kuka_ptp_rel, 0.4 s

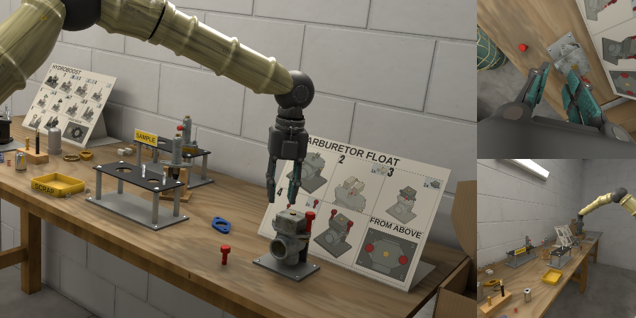R joints 137 -16 -22 76 29 -68 103, 882 -210 192, 0 0 -100, 86 -52 0, 34. Torso joints 563. Base. Camera 112 -1135 595, 55 79 -27, 83 -55 9

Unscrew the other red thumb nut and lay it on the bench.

PTP_REL {A1 -5.93, A2 0.85, A3 -7.61, A4 -9.74, A5 3.94, A6 -6.06, A7 41.85}
GRIP(34.2)
SET_torso({t1 -1.0})
